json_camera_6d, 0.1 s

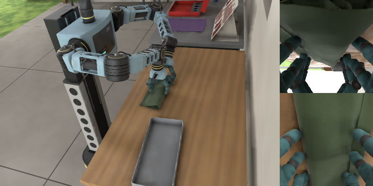R 105 -23 1244, 11 77 63, -93 -14 34, 68, tips 18 -42 131, 19 42 131, -19 42 131, -19 -42 131. L 131 -66 1291, -16 99 -4, 93 14 -34, 67, tips 19 42 131, 19 -42 131, -19 -42 131, -19 42 131. Base. Camera 797, -11 -77 -62
{"right": {"position": [0.105, -0.023, 1.244], "rotation": [-0.353, 0.621, -0.700, -0.929, -0.143, 0.342], "gripper": 0.068, "thumb": [0.018, -0.042, 0.131], "index": [0.019, 0.042, 0.131], "middle": [-0.019, 0.042, 0.131], "ring": [-0.019, -0.042, 0.131]}, "left": {"position": [0.131, -0.066, 1.291], "rotation": [0.331, 0.093, 0.939, 0.929, 0.140, -0.341], "gripper": 0.067, "thumb": [0.019, 0.042, 0.131], "index": [0.019, -0.042, 0.131], "middle": [-0.019, -0.042, 0.131], "ring": [-0.019, 0.042, 0.131]}, "base": [0.000, 0.000, 0.000]}

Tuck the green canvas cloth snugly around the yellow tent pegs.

{"right": {"position": [0.105, -0.022, 1.244], "rotation": [-0.353, 0.621, -0.700, -0.929, -0.142, 0.343], "gripper": 0.069, "thumb": [0.018, -0.042, 0.131], "index": [0.019, 0.043, 0.131], "middle": [-0.019, 0.042, 0.131], "ring": [-0.019, -0.042, 0.131]}, "left": {"position": [0.130, -0.065, 1.292], "rotation": [0.330, 0.092, 0.939, 0.930, 0.139, -0.341], "gripper": 0.067, "thumb": [0.019, 0.042, 0.131], "index": [0.019, -0.042, 0.131], "middle": [-0.019, -0.042, 0.131], "ring": [-0.019, 0.042, 0.131]}, "base": [0.000, 0.000, 0.000]}
